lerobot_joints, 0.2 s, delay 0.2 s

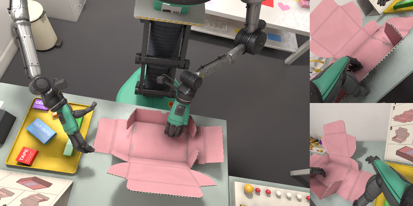R joints 43 66 -68 88 131 -30 -10, 480 -230 853, -15 73 -66, 99 11 -11, 96, tips 15 -36 106, 21 130 107, 4 130 108, -13 130 104, -31 125 83. L joints 14 27 -49 108 0 -64 43, 416 50 776, 3 1 -100, -97 23 -3, 62, tips 15 -8 124, 21 -85 126, 4 -86 125, -13 -86 122, -28 -88 109. Torso joints 313. Base. Camera 680 -75 1524, -43 7 -90, -6 99 10
{"right_j1.pos": 42.5, "right_j2.pos": 66.3, "right_j3.pos": -67.7, "right_j4.pos": 87.7, "right_j5.pos": 131.3, "right_j6.pos": -29.7, "right_j7.pos": -10.1, "right_grip.pos": 100, "right_thumb_x.pos": 14.8, "right_thumb_y.pos": -35.9, "right_thumb_z.pos": 106.3, "right_index_x.pos": 21.4, "right_index_y.pos": 130.1, "right_index_z.pos": 107.3, "right_middle_x.pos": 4.2, "right_middle_y.pos": 130.4, "right_middle_z.pos": 108.1, "right_ring_x.pos": -12.8, "right_ring_y.pos": 130.4, "right_ring_z.pos": 104.3, "right_little_x.pos": -30.8, "right_little_y.pos": 125.2, "right_little_z.pos": 83.1, "left_j1.pos": 14.1, "left_j2.pos": 27.3, "left_j3.pos": -48.9, "left_j4.pos": 108.0, "left_j5.pos": 0.0, "left_j6.pos": -64.4, "left_j7.pos": 43.2, "left_grip.pos": 65, "left_thumb_x.pos": 14.8, "left_thumb_y.pos": -8.1, "left_thumb_z.pos": 124.3, "left_index_x.pos": 20.9, "left_index_y.pos": -85.5, "left_index_z.pos": 125.6, "left_middle_x.pos": 3.8, "left_middle_y.pos": -85.7, "left_middle_z.pos": 125.3, "left_ring_x.pos": -12.8, "left_ring_y.pos": -86.1, "left_ring_z.pos": 122.0, "left_little_x.pos": -27.7, "left_little_y.pos": -87.7, "left_little_z.pos": 109.5, "t1.pos": 313.2, "forward.pos": 0.0, "left.pos": 0.0, "turn_left.pos": 0.0}

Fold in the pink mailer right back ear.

{"right_j1.pos": 39.4, "right_j2.pos": 64.4, "right_j3.pos": -65.6, "right_j4.pos": 86.4, "right_j5.pos": 139.3, "right_j6.pos": -26.5, "right_j7.pos": -2.0, "right_grip.pos": 100, "right_thumb_x.pos": 14.9, "right_thumb_y.pos": -36.0, "right_thumb_z.pos": 106.2, "right_index_x.pos": 21.4, "right_index_y.pos": 130.0, "right_index_z.pos": 107.3, "right_middle_x.pos": 3.8, "right_middle_y.pos": 130.2, "right_middle_z.pos": 108.1, "right_ring_x.pos": -12.2, "right_ring_y.pos": 130.9, "right_ring_z.pos": 104.0, "right_little_x.pos": -30.8, "right_little_y.pos": 124.9, "right_little_z.pos": 83.4, "left_j1.pos": 14.5, "left_j2.pos": 26.9, "left_j3.pos": -49.0, "left_j4.pos": 106.9, "left_j5.pos": 1.1, "left_j6.pos": -64.7, "left_j7.pos": 42.6, "left_grip.pos": 67, "left_thumb_x.pos": 14.7, "left_thumb_y.pos": -7.6, "left_thumb_z.pos": 124.3, "left_index_x.pos": 20.9, "left_index_y.pos": -85.5, "left_index_z.pos": 124.6, "left_middle_x.pos": 5.8, "left_middle_y.pos": -88.7, "left_middle_z.pos": 126.3, "left_ring_x.pos": -12.9, "left_ring_y.pos": -86.3, "left_ring_z.pos": 122.1, "left_little_x.pos": -27.8, "left_little_y.pos": -87.9, "left_little_z.pos": 108.9, "t1.pos": 312.9, "forward.pos": 0.1, "left.pos": -0.1, "turn_left.pos": 0.0}
